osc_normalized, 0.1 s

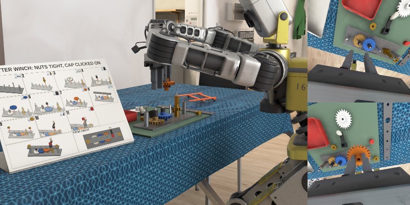R 473 -86 162, 0 1 -100, -22 -98 -1, 19. L 436 96 159, 0 1 -100, -12 -99 -1, 32. Base. Camera -129 1415 367, 40 -90 -19, -92 -40 0

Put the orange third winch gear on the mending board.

[0.065, -0.111, -0.048, 0.000, 0.000, 0.000, 1.00, -0.003, -0.077, -0.085, 0.008, 0.003, -0.043, 0.42, 0.000, 0.000, 0.000]
